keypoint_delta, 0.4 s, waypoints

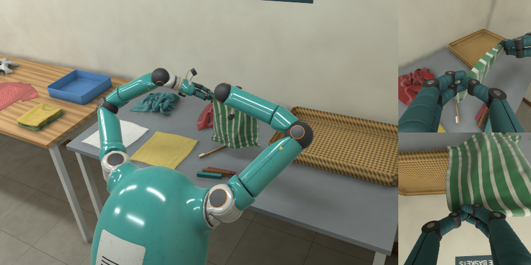R 112 828 1396, 39 61 69, -87 0 50, 0, tips 0 -2 142, 12 2 143, -12 8 145. L -36 829 1481, 79 57 22, 27 0 -96, 0, tips 0 1 142, 12 -6 145, -12 -2 144. Base. Camera 1153, -5 56 82, 100 10 0

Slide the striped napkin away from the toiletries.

R500500500t500516490i500489494m500484492 L500500500500500500500500500t500484491i500516492m500512494 B495487500
